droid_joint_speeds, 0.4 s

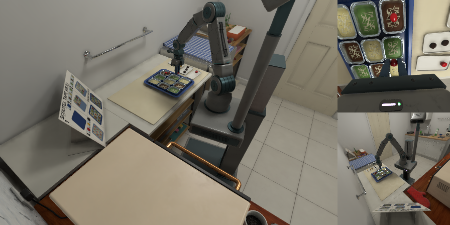R joints 46 27 14 117 -11 37 -12, 422 -249 91, -1 0 -100, -23 -97 0, 20. Torso joints 498. Base. Camera 26 967 872, 25 -68 -69, -93 -38 3

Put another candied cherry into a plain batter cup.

[-0.34, 0.02, 0.00, -0.01, -0.02, -0.03, 0.36, 0.85, 0.000, 0.000, 0.000, 0.000]
